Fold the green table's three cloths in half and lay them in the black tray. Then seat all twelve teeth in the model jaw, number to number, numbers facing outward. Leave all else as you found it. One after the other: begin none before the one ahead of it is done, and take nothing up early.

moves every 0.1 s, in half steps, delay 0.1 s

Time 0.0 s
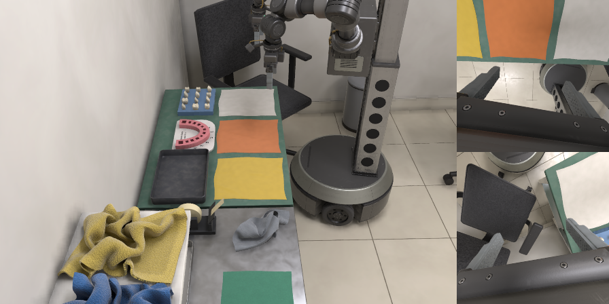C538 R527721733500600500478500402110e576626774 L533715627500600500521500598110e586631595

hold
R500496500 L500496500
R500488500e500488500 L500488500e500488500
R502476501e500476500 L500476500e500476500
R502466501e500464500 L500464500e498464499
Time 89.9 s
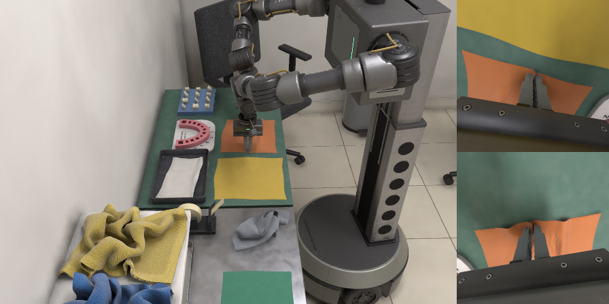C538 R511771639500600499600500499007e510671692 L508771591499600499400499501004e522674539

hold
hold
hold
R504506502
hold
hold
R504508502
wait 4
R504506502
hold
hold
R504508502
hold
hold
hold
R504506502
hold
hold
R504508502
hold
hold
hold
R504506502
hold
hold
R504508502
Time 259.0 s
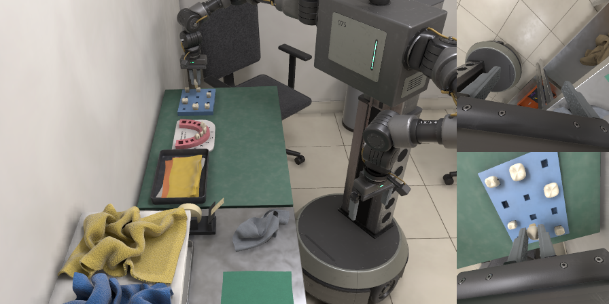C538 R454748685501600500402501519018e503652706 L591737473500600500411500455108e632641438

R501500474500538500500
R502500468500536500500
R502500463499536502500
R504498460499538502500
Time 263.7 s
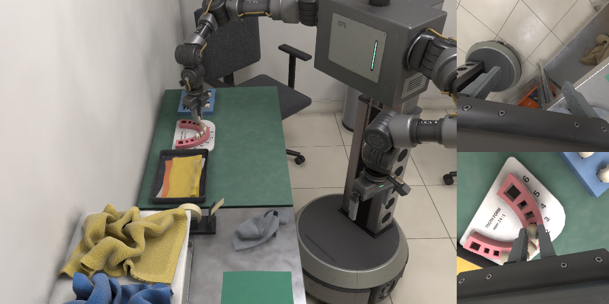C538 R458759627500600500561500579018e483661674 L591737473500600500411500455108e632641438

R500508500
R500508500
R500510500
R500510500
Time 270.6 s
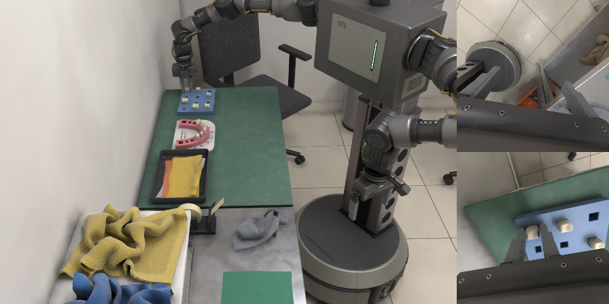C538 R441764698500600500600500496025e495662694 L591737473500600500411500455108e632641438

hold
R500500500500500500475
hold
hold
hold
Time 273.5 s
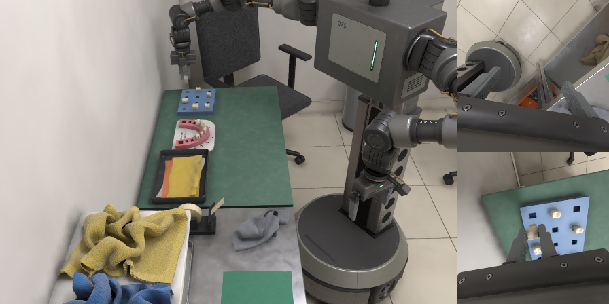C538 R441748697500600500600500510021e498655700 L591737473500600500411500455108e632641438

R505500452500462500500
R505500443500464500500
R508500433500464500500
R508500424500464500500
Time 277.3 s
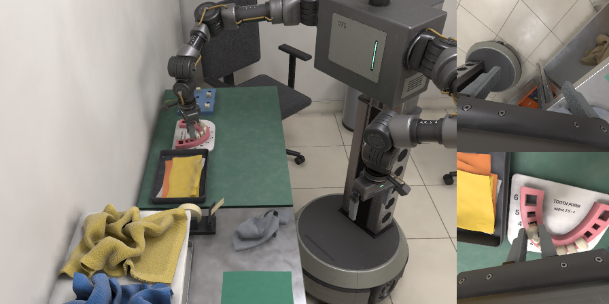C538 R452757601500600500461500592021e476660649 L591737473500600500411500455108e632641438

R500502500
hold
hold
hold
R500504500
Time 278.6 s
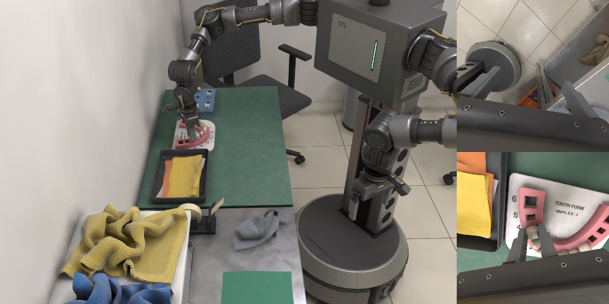C538 R452761601500600500460500592021e476662648 L591737473500600500411500455108e632641438

R502508501
R502508501
R500508500
R500512500
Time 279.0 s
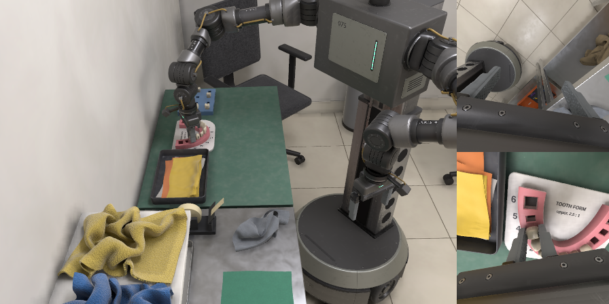C538 R452762601500600500461500592021e476663648 L591737473500600500411500455108e632641438

R500500500
hold
hold
hold
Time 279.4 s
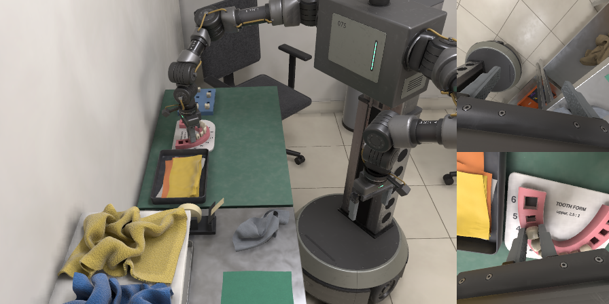C538 R452762601500600500460500592021e476663648 L591737473500600500411500455108e632641438

hold
hold
R500500500498500499510
hold
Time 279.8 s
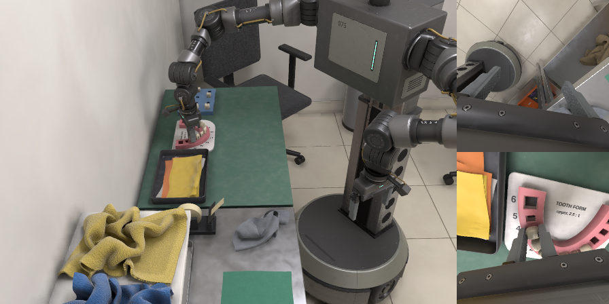C538 R452762601501600500460500592021e476663648 L591737473500600500411500455108e632641438

R500494500499500502500
R500486500
R500474500
R500468500
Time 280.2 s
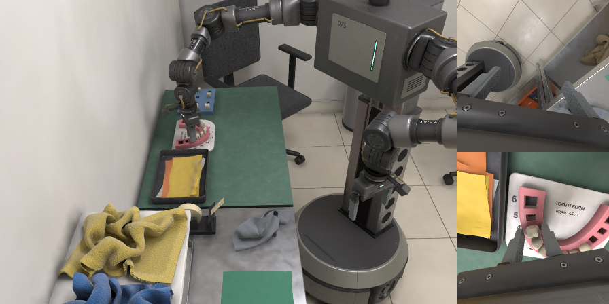C538 R452759601500600500460500592031e476661649 L591737473500600500411500455108e632641438

R500462500
R500460500
R502474501
R500490500
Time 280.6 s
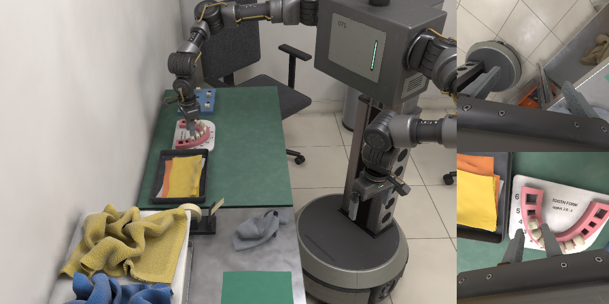C538 R452752601500600499461500592031e476657651 L591737473500600500411500455108e632641438

hold
hold
R503500508500486500500
R506500520500474500500
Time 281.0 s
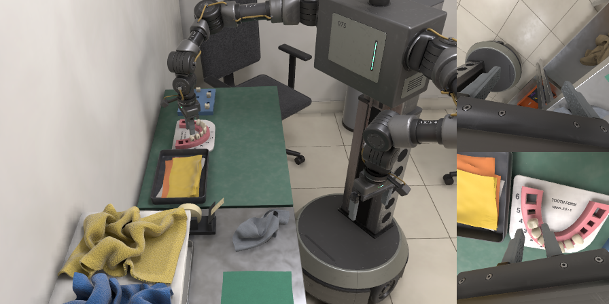C538 R453752601500600500457500590031e476657651 L591737473500600500411500455108e632641438

R509500537500468500500
R512500554500468500500
R516500568500468500500
R517500579500468500500
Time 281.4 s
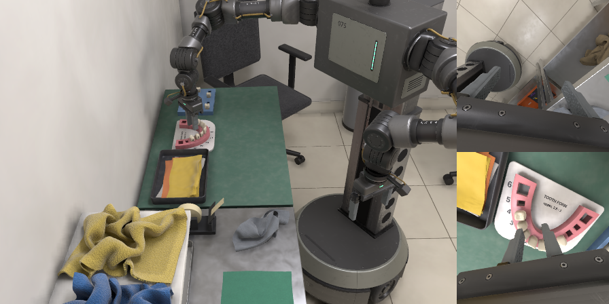C538 R455752612500600500437500578031e478656661 L591737473500600500411500455108e632641438

R519500589500468500500
R521500594500468500503
R522500597500468500500
R522500597500468500500
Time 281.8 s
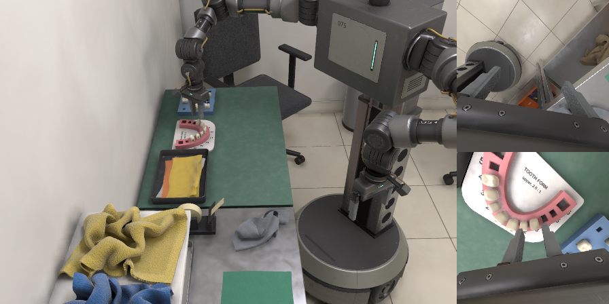C538 R459752631499600500420500561033e484654679 L591737473500600500411500455108e632641438

R522500597501468498500
R520500592501468498500
R520502583500466500500
R517502575500466500500
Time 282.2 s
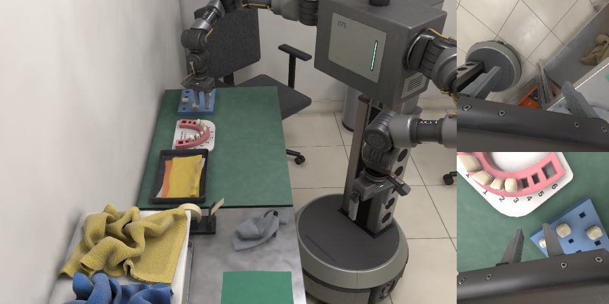C538 R463752651500600500408500540034e494653695 L591737473500600500411500455108e632641438

R514502560500468500500
R510504545500468500500
R506510525500468500500
R503514512500468500500
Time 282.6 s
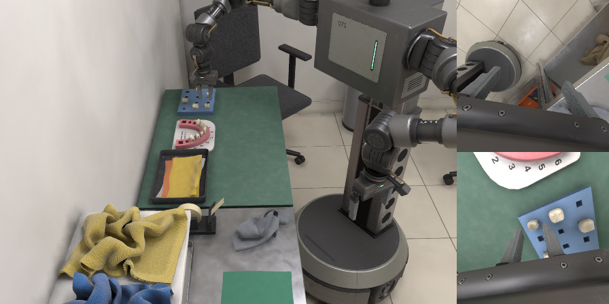C538 R465753661500600499401500517034e499653701 L591737473500600500411500455108e632641438

R501512503500476500500
R500510500500486500500
hold
hold
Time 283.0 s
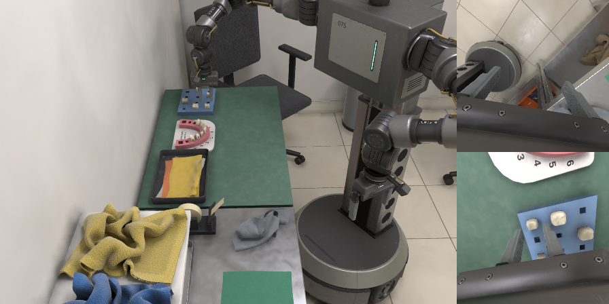C538 R465756661500600499400500504034e499654701 L591737473500600500411500455108e632641438

hold
R500508500
R500518500502500501500e491498491
R501522498
R501520498
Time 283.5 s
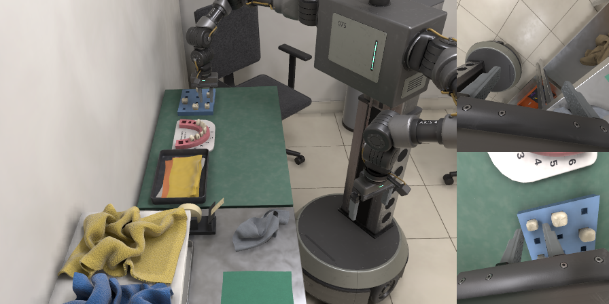C538 R465758661500600500400500504034e498654699 L591737473500600500411500455108e632641438

R503518499
R502516501
R500514500
R500512500
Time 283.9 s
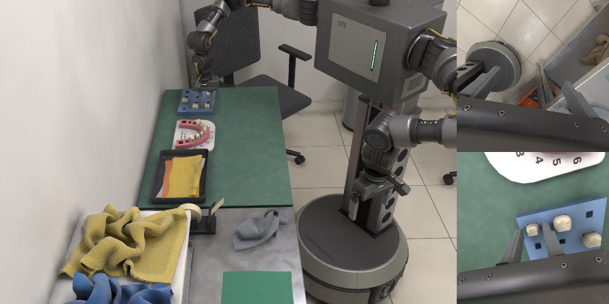C538 R465762661500600500400500504034e497655698 L591737473500600500411500455108e632641438

R500510500
R501506498
hold
R502500501
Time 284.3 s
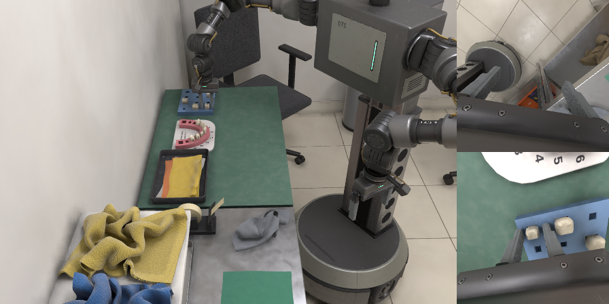C538 R466764661500600500400500504034e496656698 L591737473500600500411500455108e632641438

R502500501501500498491
hold
hold
hold
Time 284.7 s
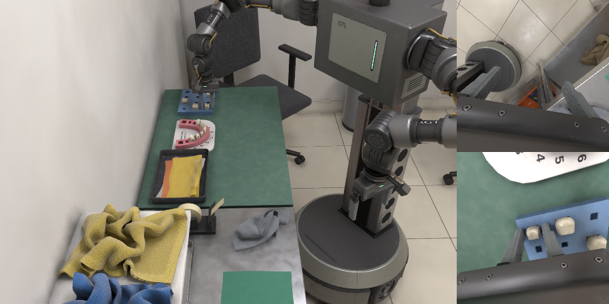C538 R466764661501600500400501505025e496656697 L591737473500600500411500455108e632641438

R500500500499500502475
hold
hold
hold
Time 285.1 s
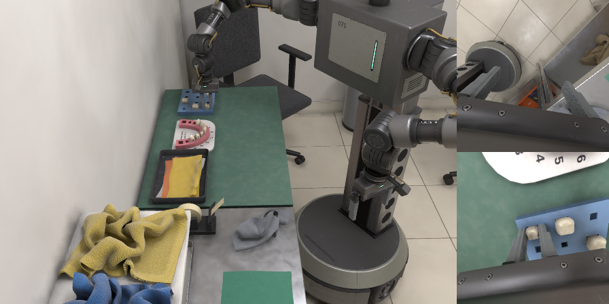C538 R466764661500600500400500505021e496656698 L591737473500600500411500455108e632641438

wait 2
R500496500
R500494500
R500488500
R500484500
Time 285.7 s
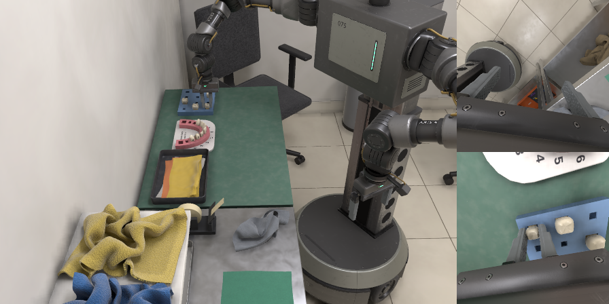C538 R466763661500600500400500504021e497655698 L591737473500600500411500455108e632641438

R500480500
R500478500
R498474499
R500468500
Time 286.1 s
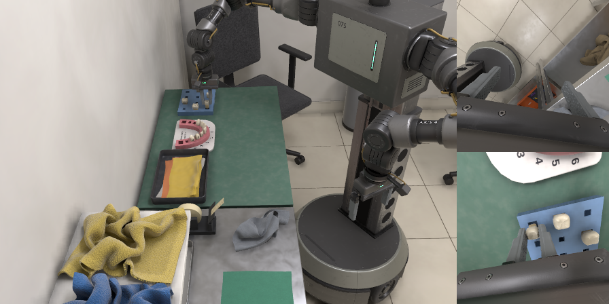C538 R466758661500600500400500504021e498654700 L591737473500600500411500455108e632641438

R500464500
R500464500
R501464498
R500468500
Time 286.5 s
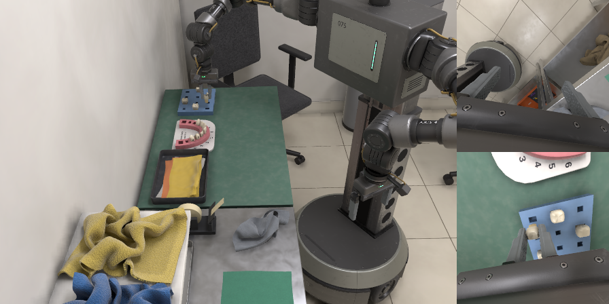C538 R466750661500600500400500504021e500652702 L591737473500600500411500455108e632641438

R500480500
hold
hold
hold
R499500497500516500500
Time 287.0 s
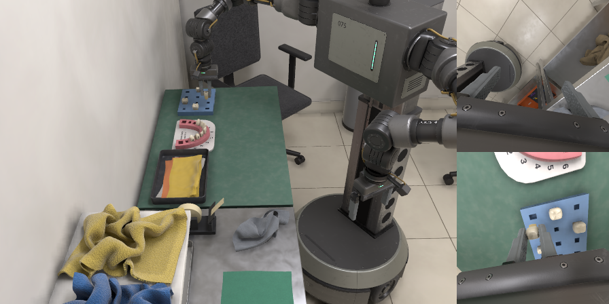C538 R466748661500600500400500505021e500652703 L591737473500600500411500455108e632641438

R498500495500532500500
R497500492500538500500
R494500488500538500500
R493500483500538500500
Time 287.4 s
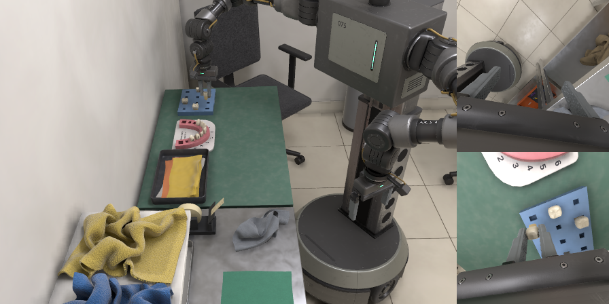C538 R465748660500600500403500526021e499652701 L591737473500600500411500455108e632641438

R492500479500538500500
R492500476502538501500
R488500474502538501500
R487500472500538500500e477496474
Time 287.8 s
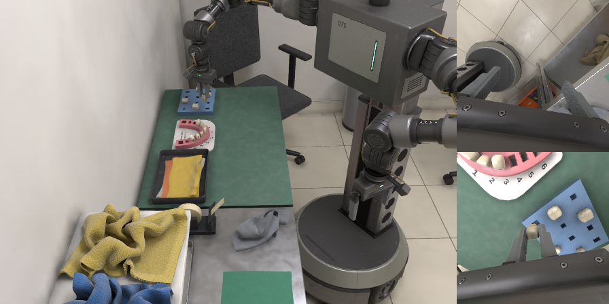C538 R463748655500600501415499552021e496652697 L591737473500600500411500455108e632641438

R488500470500538500500e481492475
R487498467500538500500
R487500467500538500500
R487500467500538500500
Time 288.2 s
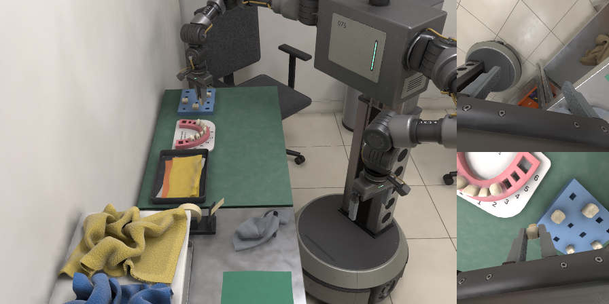C538 R461748649500600501433500574021e491652691 L591737473500600500411500455108e632641438

R487500467499538502500
R487500467499538502500
R487500467500538500500
R486498469500538500500
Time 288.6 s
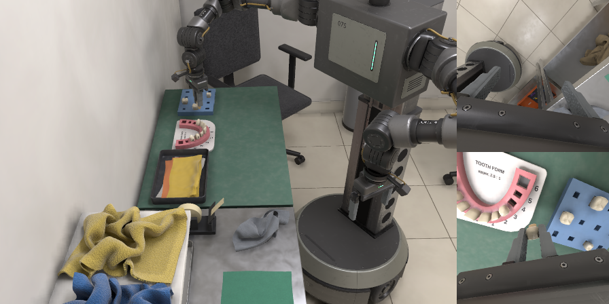C538 R458748642500600501456499590021e488652685 L591737473500600500411500455108e632641438

R486498469500538500500
R489500472500538500500
R490500475500538500500
R491500478500538500500
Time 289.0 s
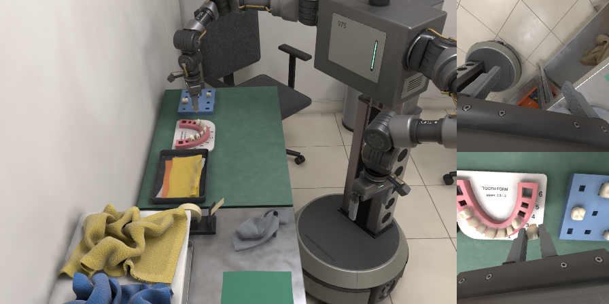C538 R455748635500600501483499599021e485653680 L591737473500600500411500455108e632641438

R492502479500538500500
R493506481499538502500
R495510487499538502500
R496516494500538500500
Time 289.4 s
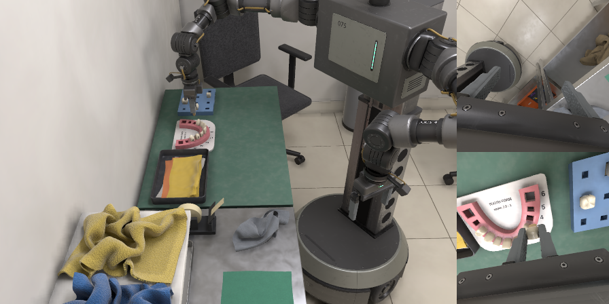C538 R454749631500600500511500599021e483655677 L591737473500600500411500455108e632641438

R497520496500538500500
R499522497500538500500e497508492
R500522500500534500500e495506491
R500516500500520500500
